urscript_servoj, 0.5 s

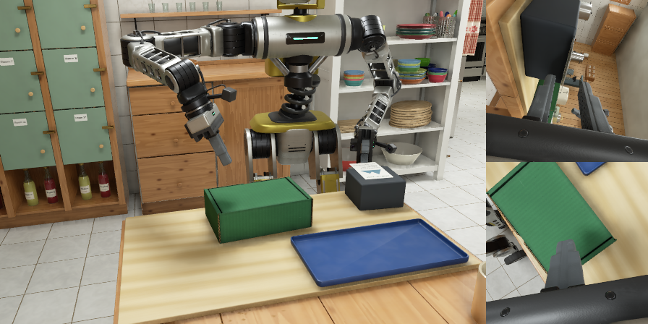R joints 87 64 -93 93 -72 67 -51, 482 -279 966, 12 41 -91, 96 -26 0, 0. L joints -46 33 -23 122 -138 -25 56, 280 141 870, 92 -39 -4, 3 -2 100, 30. Torso joints 442. Base. Camera 1385 -342 1302, -93 11 -36, 12 99 -3
servoj([1.5146, 1.1245, -1.6289, 1.6155, -1.2635, 1.1704, -0.8963]) # right
rq_move(255) # right
servoj([-0.7955, 0.5765, -0.3985, 2.1232, -2.4077, -0.4319, 0.9710]) # left
rq_move(185) # left
set_torso([0.442])
set_base([0.000, 0.000, 0.0000])

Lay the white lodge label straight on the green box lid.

servoj([-0.7378, 0.5414, -0.3999, 2.1090, -2.3894, -0.3780, 0.9549]) # left
set_base([0.000, 0.000, -0.0003])
